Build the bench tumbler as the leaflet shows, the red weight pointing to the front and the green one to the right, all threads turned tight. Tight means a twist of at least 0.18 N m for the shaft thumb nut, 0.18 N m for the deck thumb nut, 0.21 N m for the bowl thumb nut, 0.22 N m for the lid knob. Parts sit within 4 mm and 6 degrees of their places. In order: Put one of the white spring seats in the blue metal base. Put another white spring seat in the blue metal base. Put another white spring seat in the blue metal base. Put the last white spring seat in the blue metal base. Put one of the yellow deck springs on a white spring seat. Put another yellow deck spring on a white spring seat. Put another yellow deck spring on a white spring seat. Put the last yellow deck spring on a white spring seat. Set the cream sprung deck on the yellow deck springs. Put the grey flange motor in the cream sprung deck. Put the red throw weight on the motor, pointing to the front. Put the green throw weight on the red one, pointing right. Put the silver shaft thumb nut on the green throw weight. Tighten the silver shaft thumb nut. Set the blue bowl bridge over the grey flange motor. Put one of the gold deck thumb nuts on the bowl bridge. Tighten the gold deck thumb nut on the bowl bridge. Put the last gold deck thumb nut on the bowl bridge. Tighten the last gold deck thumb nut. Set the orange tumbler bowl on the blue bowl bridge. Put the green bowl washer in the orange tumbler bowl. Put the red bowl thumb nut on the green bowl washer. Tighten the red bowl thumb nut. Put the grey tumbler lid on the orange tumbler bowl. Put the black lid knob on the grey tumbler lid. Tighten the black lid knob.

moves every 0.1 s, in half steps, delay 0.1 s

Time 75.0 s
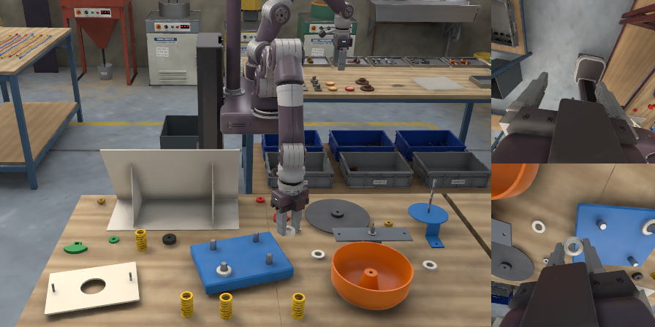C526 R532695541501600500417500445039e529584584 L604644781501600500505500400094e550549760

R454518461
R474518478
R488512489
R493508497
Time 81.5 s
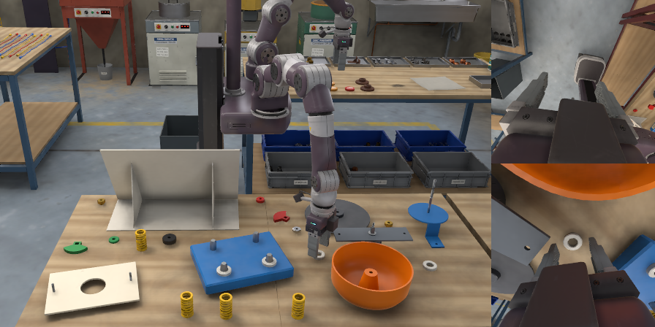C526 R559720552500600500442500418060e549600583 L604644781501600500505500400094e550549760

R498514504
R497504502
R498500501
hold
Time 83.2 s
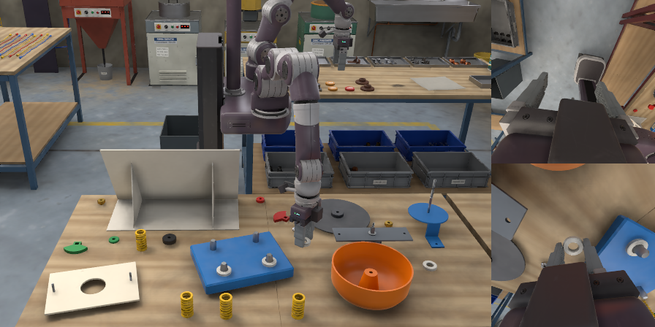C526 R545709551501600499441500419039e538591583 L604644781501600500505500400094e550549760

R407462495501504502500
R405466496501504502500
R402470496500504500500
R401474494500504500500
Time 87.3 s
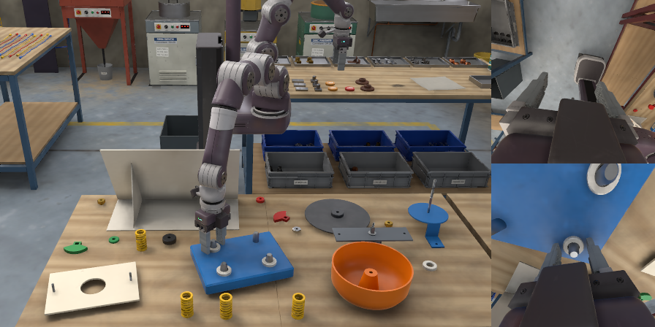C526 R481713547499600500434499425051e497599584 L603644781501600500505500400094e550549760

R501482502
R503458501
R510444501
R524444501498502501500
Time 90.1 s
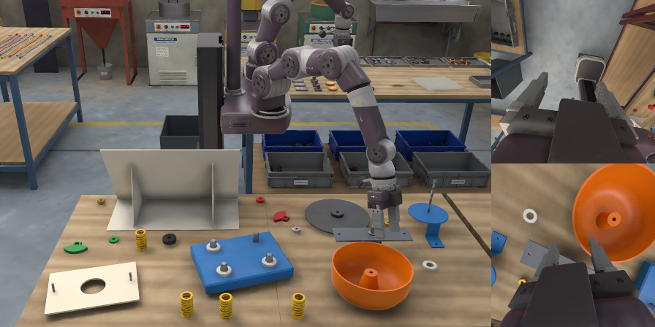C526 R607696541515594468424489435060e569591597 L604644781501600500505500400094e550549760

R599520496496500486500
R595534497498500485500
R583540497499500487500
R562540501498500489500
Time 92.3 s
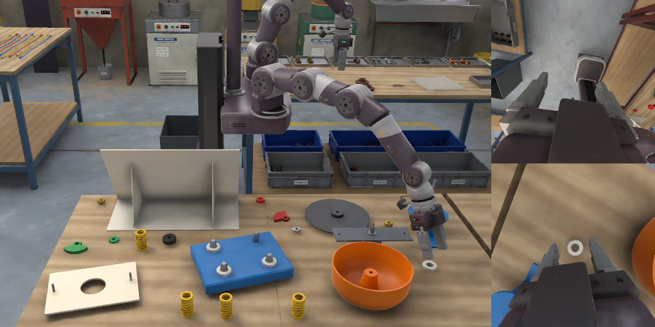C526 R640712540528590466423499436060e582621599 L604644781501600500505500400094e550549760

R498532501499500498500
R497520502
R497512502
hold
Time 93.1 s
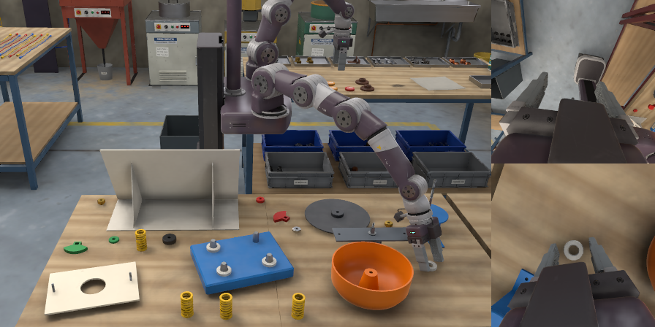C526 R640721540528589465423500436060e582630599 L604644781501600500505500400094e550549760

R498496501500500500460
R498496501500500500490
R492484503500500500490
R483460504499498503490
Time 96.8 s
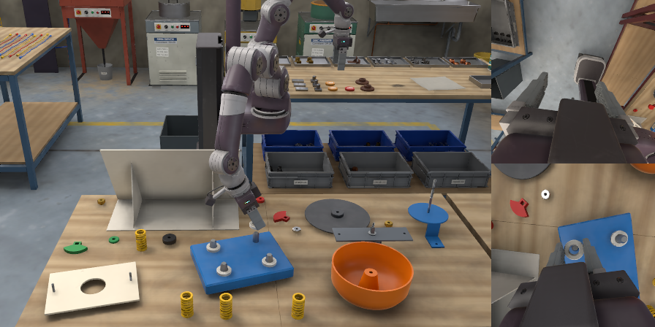C526 R514699558541590513531500405039e502590587 L604644781501600500505500400094e550549760

hold
R501498502
R502500503
hold
R501498502
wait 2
R498516501499498498500
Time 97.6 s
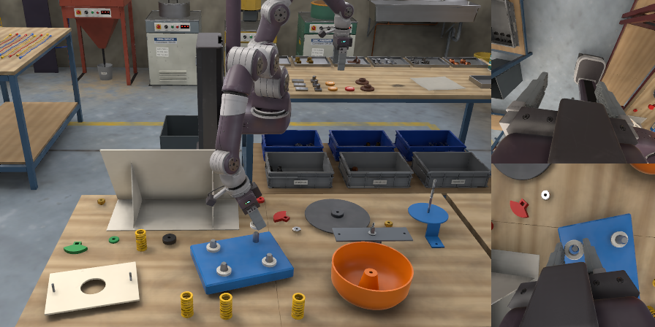C526 R514699558541590513531500405039e502590587 L604644781501600500505500400094e550549760

R497532499
R497534499
R500532500
R501530502
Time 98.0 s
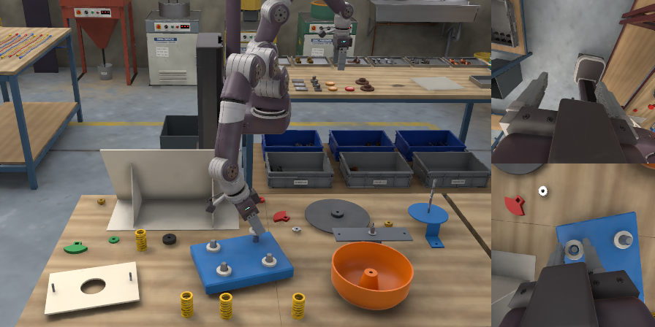C526 R514705558542590514532499405039e501595585 L604644781501600500505500400094e550549760

R499526503
R499520503498500501500
R501514502
hold
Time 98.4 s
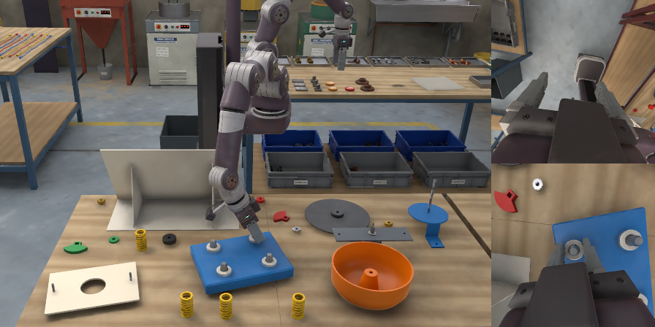C526 R514711558542590513532499405039e501600583 L604644781501600500505500400094e550549760

R499500503
hold
hold
R501500502500500500512
hold
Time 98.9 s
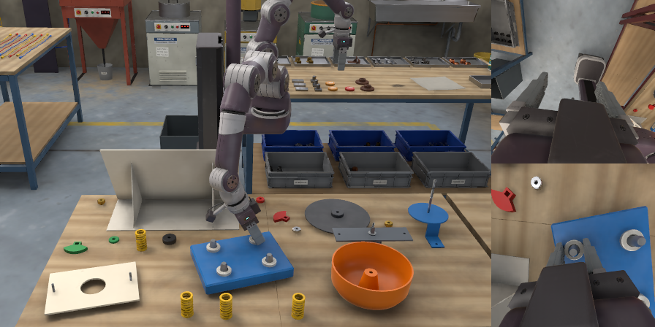C526 R514712558541590513532499405039e501601583 L604644781501600500505500400094e550549760

hold
hold
R499492503
R500472500
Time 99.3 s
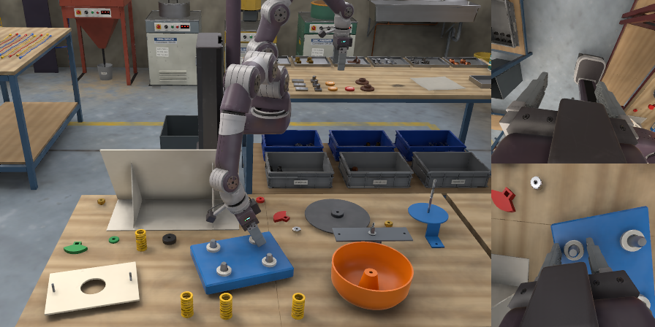C526 R514712558541590513532499405051e501601583 L604644781501600500505500400094e550549760

R501450494501504502504
R506444484503514508500
R513450468506524513500
R520466445506538517500
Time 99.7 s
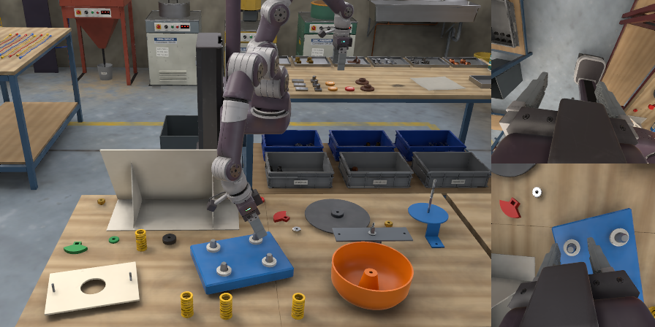C526 R515702555539592511525502403055e503593585 L603644781501600500505500400094e550549760

R525480427507552522500
R528486421505558523500
R529484418500562522500
R529482415495566518500
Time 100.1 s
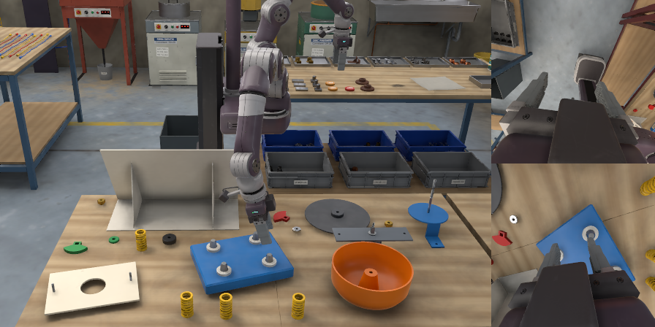C526 R521698538526597502484506401055e512591583 L604644781501600500505500400094e550549760

R529484418491566513500
R529490418488566507500
R529494418485564502500
R530498417483564499500
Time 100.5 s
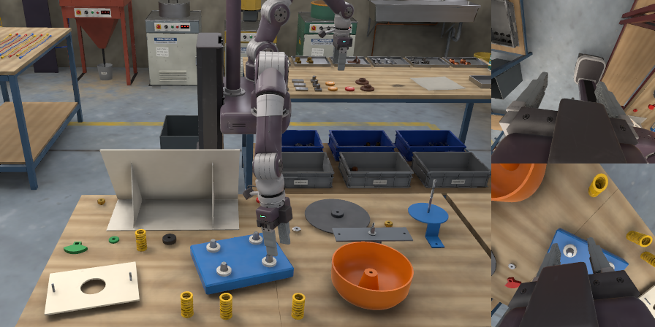C526 R527695519514598485438497421055e521593580 L604644781501600500505500400094e550549760

R530500417482564495500
R529504418479562490500
R526508422479560485500
R521514437480548484500
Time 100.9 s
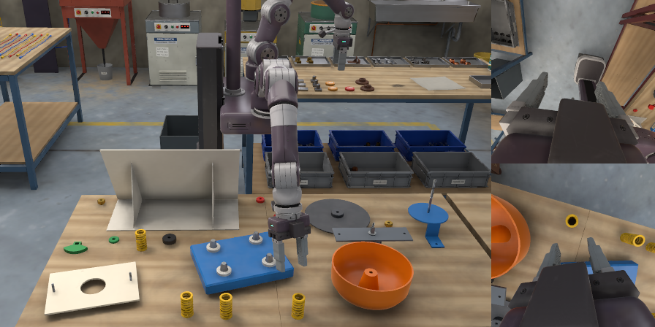C526 R534696501508594467409494460055e527601577 L604644781501600500505500400094e550549760

R517520456485534488500
R508520476490520492500
R502516489495510496500
R499510498
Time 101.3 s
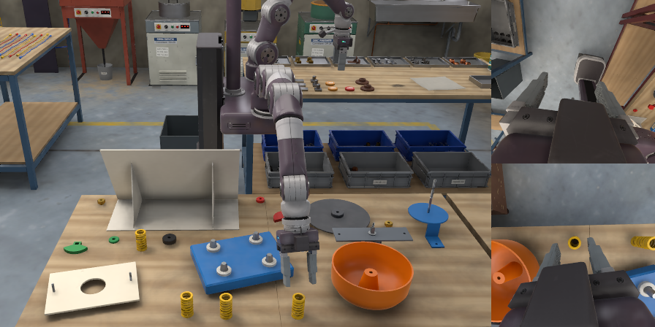C526 R538700492507590457402499482055e530610575 L604644781501600500505500400094e550549760

R499504498497502499500
hold
hold
hold
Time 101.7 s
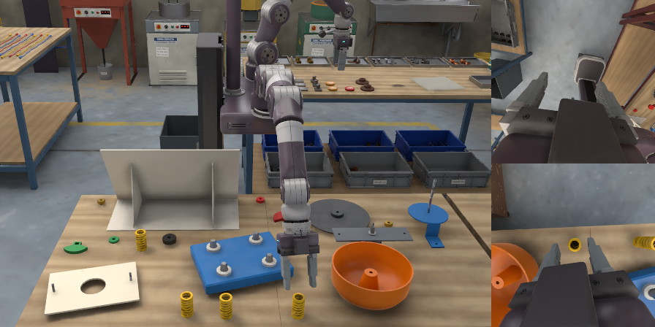C526 R538701491507590456401499483055e530613575 L604644781501600500505500400094e550549760

hold
hold
R497498502
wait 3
R498524504
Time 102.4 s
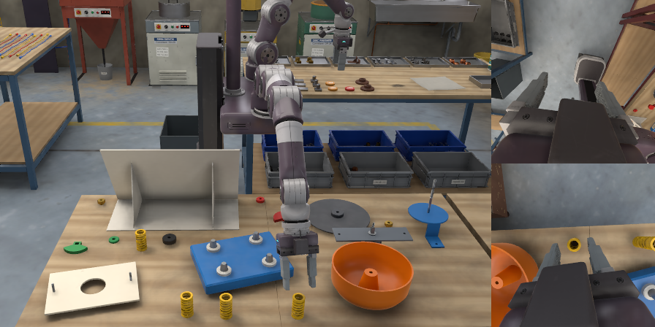C526 R538701491507590456401499483055e530613575 L604644781501600500505500400094e550549760

R496548505
R498546504
R499532503
R499520503499500498500
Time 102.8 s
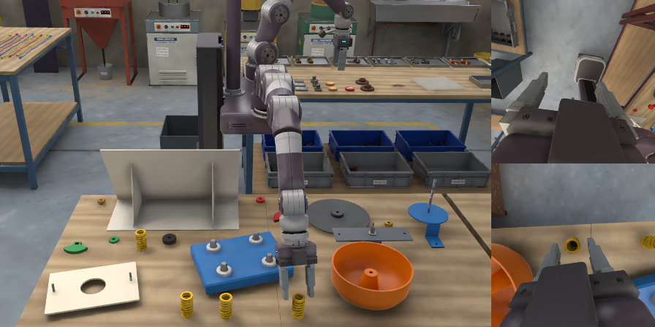C526 R537710491507590456401499483055e530619574 L604644781501600500505500400094e550549760

R499512503
R498504501
hold
hold
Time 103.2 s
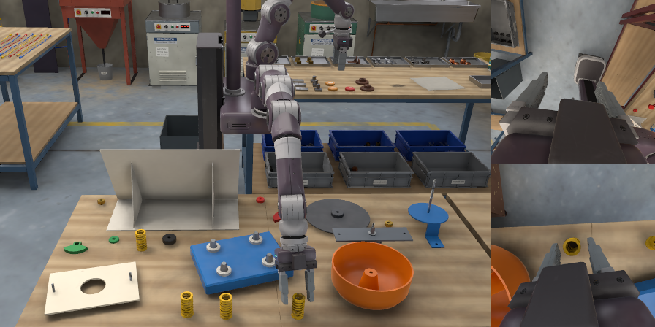C526 R537713491507589456401500483055e530623574 L604644781501600500505500400094e550549760

hold
R499496503500500500460
R499496503500500500460
R499498503500500500460
R498498501500500500490
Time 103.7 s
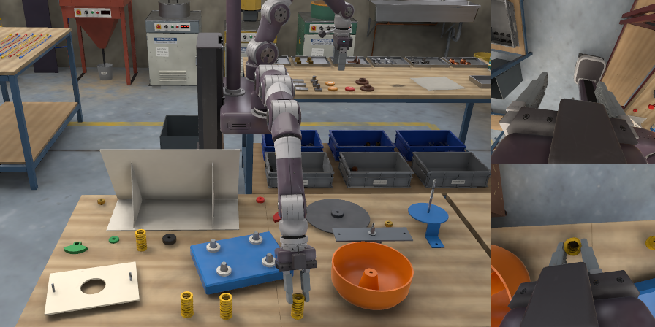C526 R537713491507589456401500483032e530622574 L604644781501600500505500400094e550549760

R498488501500500500490
R498470501500500500490
R498450501
R499432503
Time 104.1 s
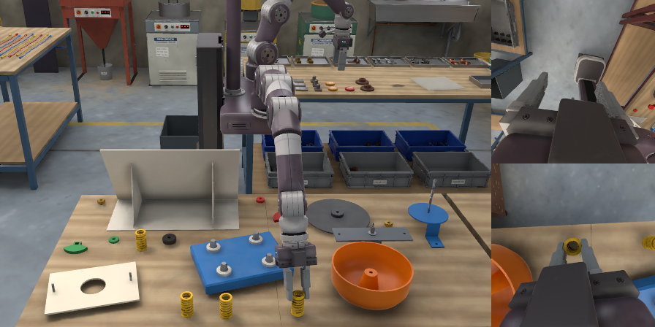C526 R537709491507589456401499483032e530620574 L604644781501600500505500400094e550549760

R499430503
R499442503
R500456500
R500468500
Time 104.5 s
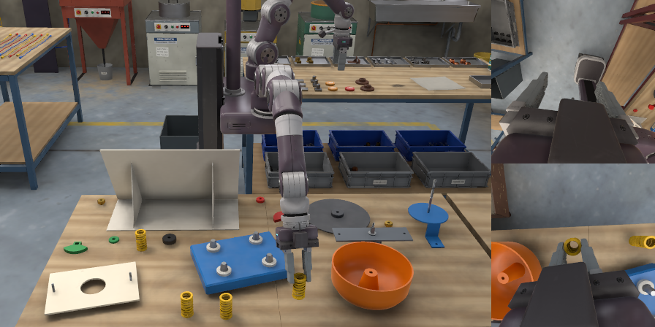C526 R537696492507589456401499483032e530609576 L604644781501600500505500400094e550549760

R498480501
R498488501
hold
hold
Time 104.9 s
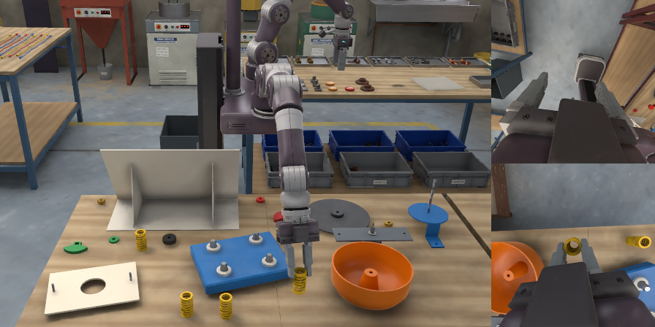C526 R537692491507590456401499483032e530605576 L604644781501600500505500400094e550549760

R499498503
B497500500
B486500500
B472500500
B459500499
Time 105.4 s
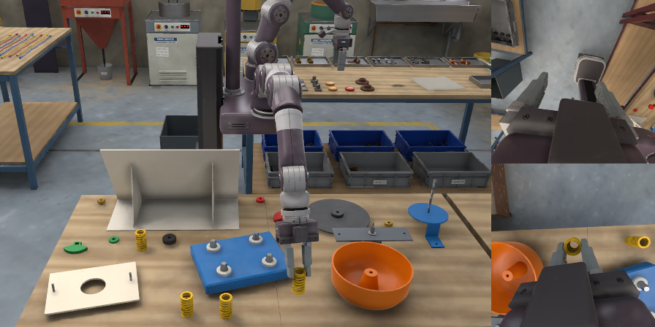C526 R536693491507590456401499483032e527605576 L603645781500600500505500400094e547549760

B450500499
B444500499
B442501499
B444501499
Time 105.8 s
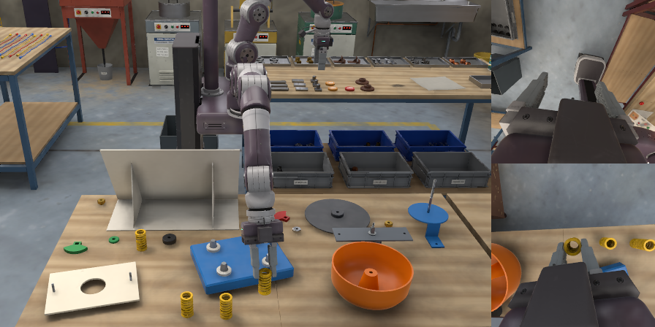C526 R512692490507590456401500483032e505605575 L579644779501600500505500400094e526548759

B450500499
B460500500
B473500500
B487500500
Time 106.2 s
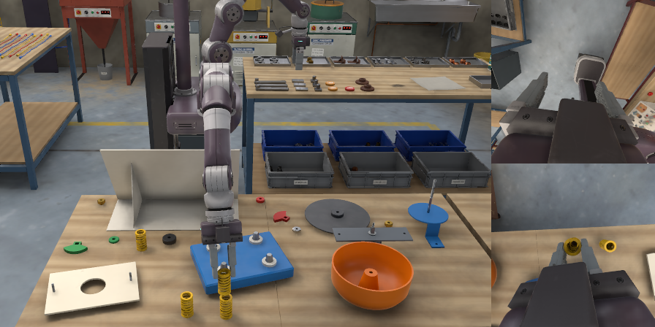C526 R490692489507589456401500483032e483605574 L557644778501600500505500400094e504549758

hold
hold
hold
hold
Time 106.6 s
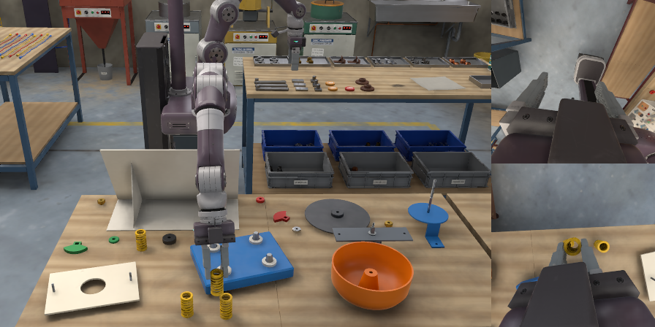C526 R488693489507590456401499483032e480605574 L555645778500600500505500400094e501549758

hold
hold
hold
hold
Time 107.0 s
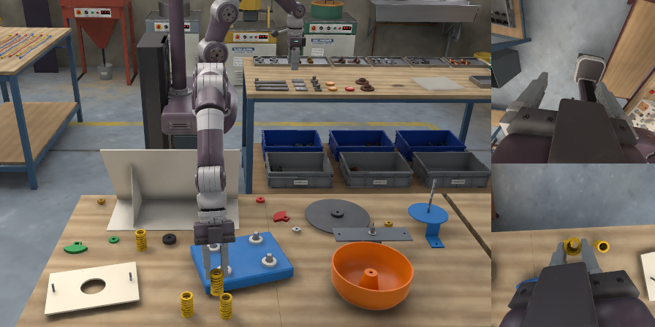C526 R487692489507590456401500483032e480605574 L555644778501600500505500400094e501549758

hold
R501492516505486504500
R500486533510468508500
R499480548513454506500
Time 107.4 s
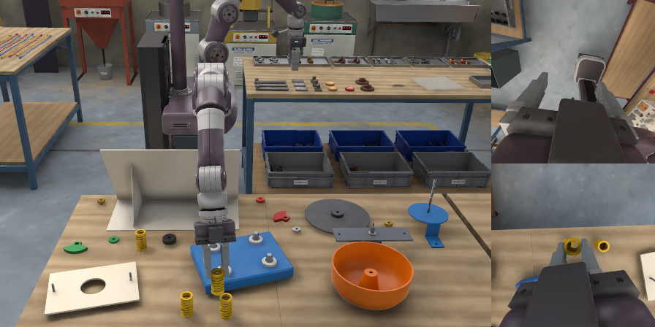C526 R487692490507590458402498479032e480605574 L555644778501600500505500400094e501549758

R503480557515442505500
R505482561512438504500
R505484561509436499500
R504488559506436494500
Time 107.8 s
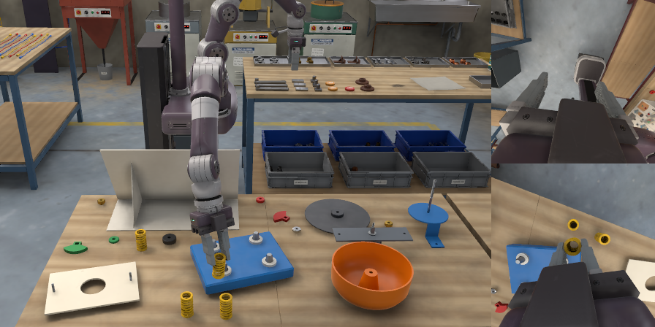C526 R488689502517594471419497442032e477597576 L555644778501600500505500400094e501549758

R506492558502436492500
R505498556498438489500
R504502552494444487500
R503506538493458488500
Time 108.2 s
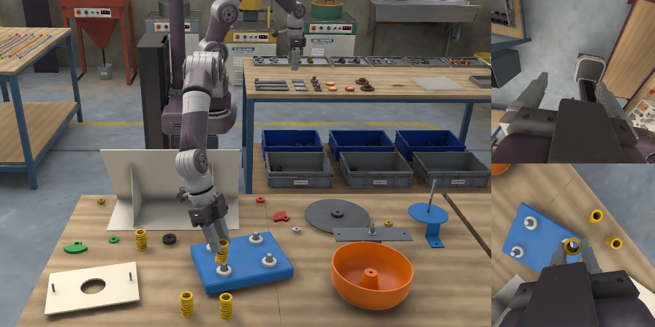C526 R489688514533593485455501411032e473593578 L555644778501600500505500400094e501549758

R502506525495474492500
R501506516497486495500
R500506512498492497500
R500504507499494498500
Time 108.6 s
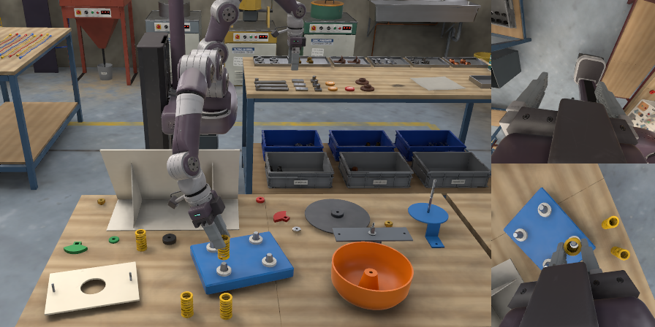C526 R490690520542590490477500403032e470594579 L555644778501600500505500400094e501549758

R499500506499496498500
R500498504
hold
hold
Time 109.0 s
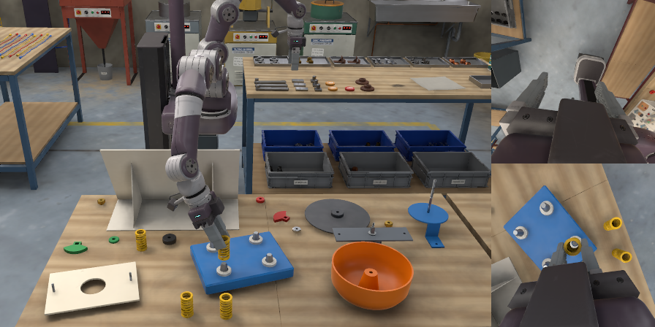C526 R490691521543590491480499402032e469594579 L555644778501600500505500400094e501549758

hold
R498516501
R498534501
R498536501
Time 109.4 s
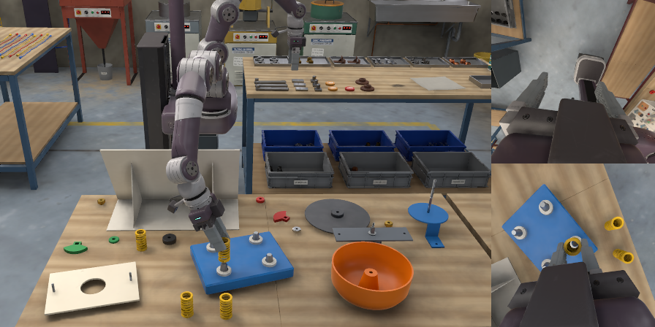C526 R490694521543590491480500402032e469596578 L555644778501600500505500400094e501549758

R499530503
R499522503
R499514503
R499506503
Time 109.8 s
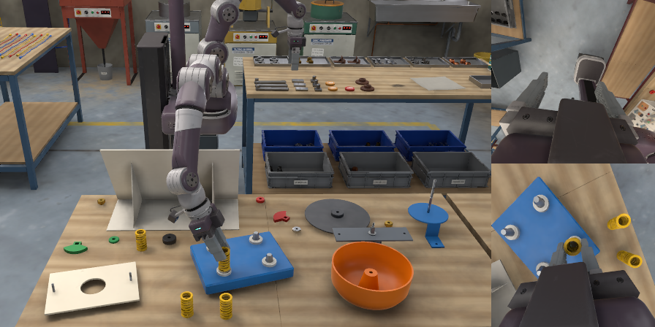C526 R490700521543590491480499402032e469601577 L555644778501600500505500400094e501549758

hold
hold
R499500503
R499500503501500502512
hold
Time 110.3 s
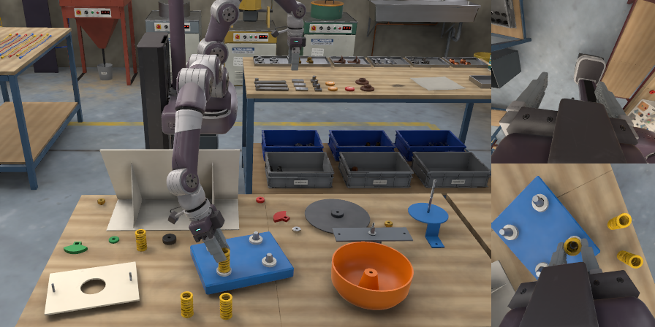C526 R490701521543590490480499402032e469602576 L555644778501600500505500400094e501549758

hold
hold
R499492503
R498470501
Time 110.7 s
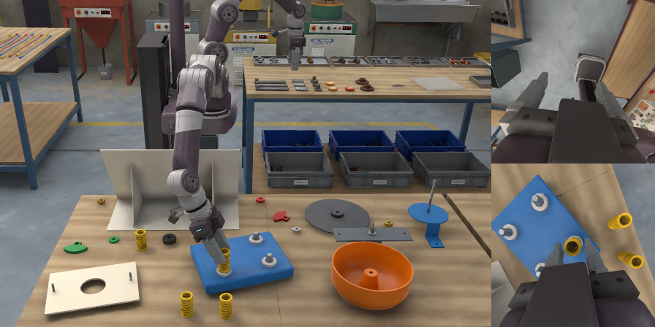C526 R490701521542590491480499402044e469602576 L555644778501600500505500400094e501549758

R496448498501504502511
R491448489506518506500
R483460480511532510500
R472478468511548514500
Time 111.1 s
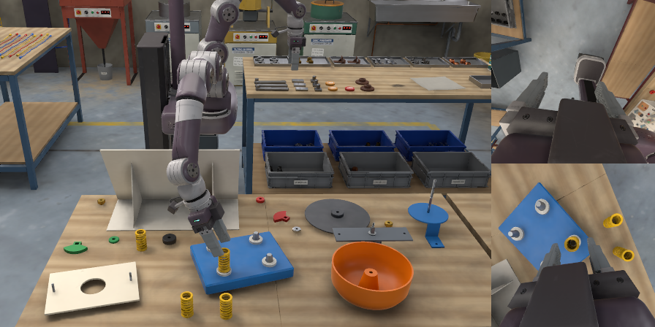C526 R489693519540591490474501403055e470596578 L555644778501600500505500400094e501549758

R467494459511562517500
R465502456507568515500
R464506454501570513500
R465512456496570509500
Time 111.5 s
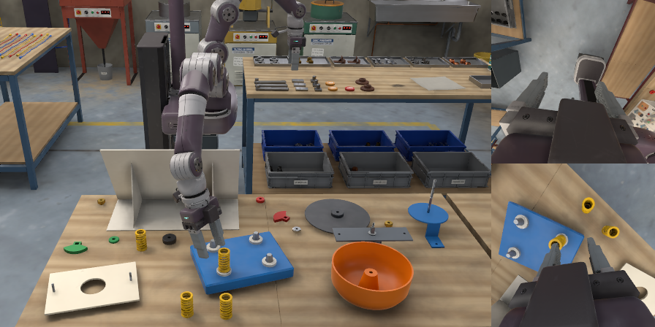C526 R482690511524596483435503424055e471596577 L555644778501600500505500400094e501549758

R464514454490570506500
R463518453486570504500
R466522453483568499500
R470524460481558496500
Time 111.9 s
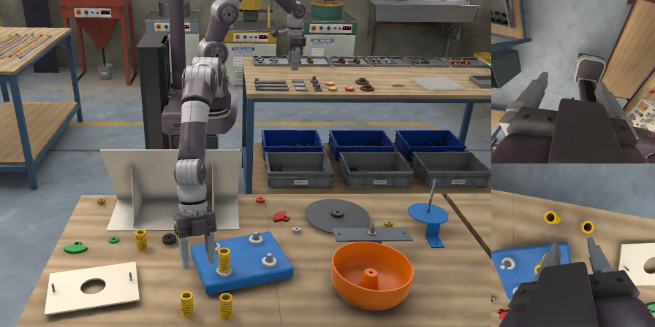C526 R474694500506595470405496468055e473601575 L555644778501600500505500400094e501549758

R475524468482546495500
R483522480487532494500
R491518489491518496500
R494510494494510499500
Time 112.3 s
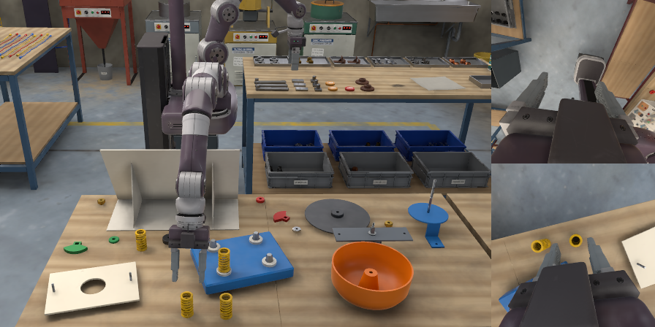C526 R469699492497591458400499504055e473608574 L555644778501600500505500400094e501549758

R496506498
hold
hold
R499498503
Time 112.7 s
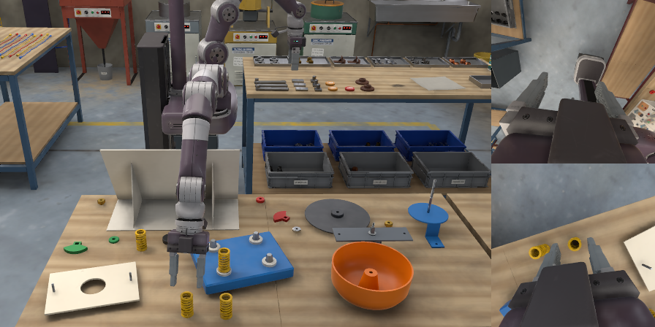C526 R468701491496590456400500509055e473610573 L555644778501600500505500400094e501549758

hold
R499502503
R499524503
R498546501500502500500
R498546501
R499532503
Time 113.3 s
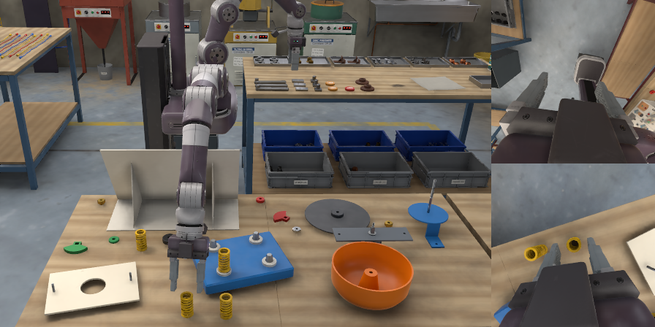C526 R468707491496590456400500509055e473615573 L555644778501600500505500400094e501549758

R499518503
R499512503
R499504503
hold
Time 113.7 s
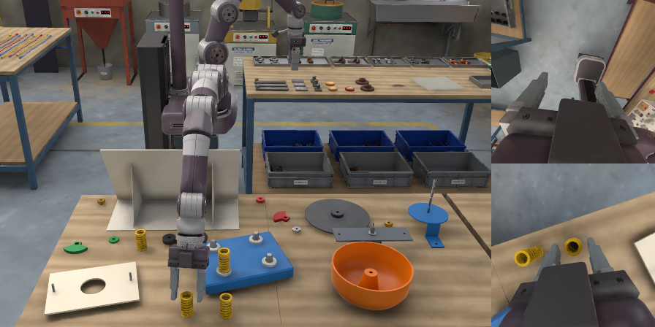C526 R468713491495590456400500510055e473620573 L555644778501600500505500400094e501549758

hold
R499498503500500500460
R499498503500500500460
R498496501499500498460
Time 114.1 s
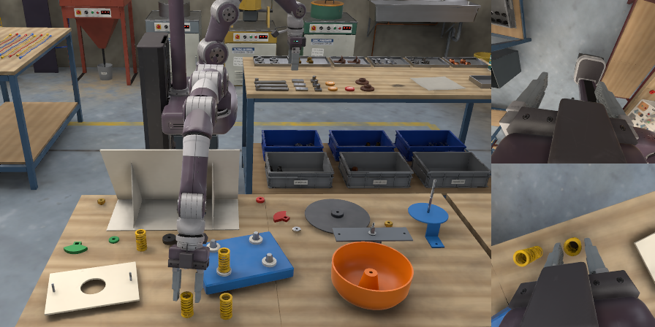C526 R468713491495590456400500509031e473620573 L555644778501600500505500400094e501549758

R498496501499500498490
R503484505500502500490
R512458511502504499490
R528438522505508497500
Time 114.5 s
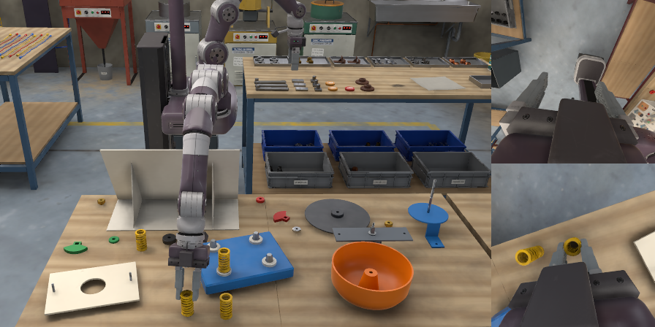C526 R469711492496590456401500510031e473619573 L555644778501600500505500400094e501549758

R547428537510514496500
R558424546511518495500
R563424550512520497500
R564428549511520498500
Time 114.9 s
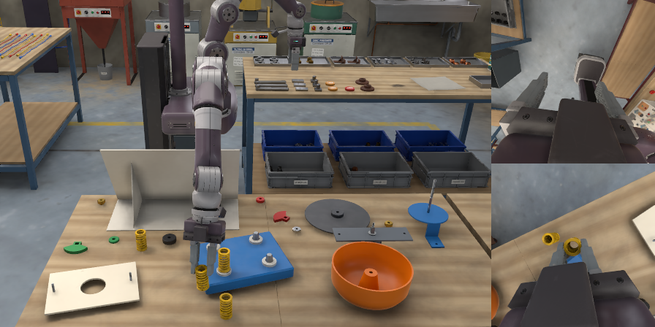C526 R479695500494592462402502522031e479602576 L555644778501600500505500400094e501549758

R564430549509522499500
R568440554507524500500
R572462558507526503500
R576484561503528505500
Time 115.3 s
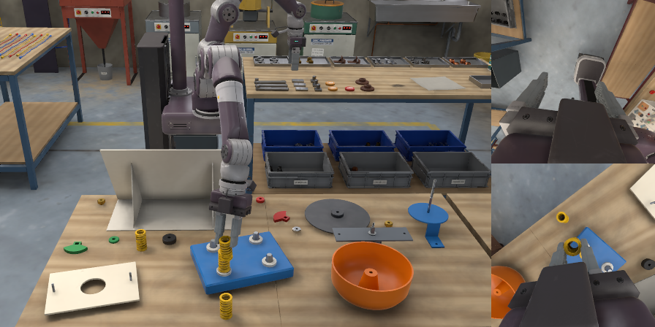C526 R494682511488594469408501538031e488588582 L555644778501600500505500400094e501549758

R579504561497528507500
R580516563493528507500
R578520559490528506500
R563522550489524505500
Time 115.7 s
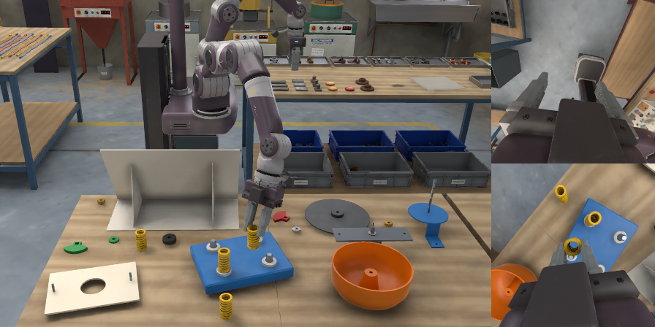C526 R512684524476592469418498557031e502585589 L555644778501600500505500400094e501549758

R543522534492516503500
R525520520496508500500
R509514511497504499500
R502508506497502499500
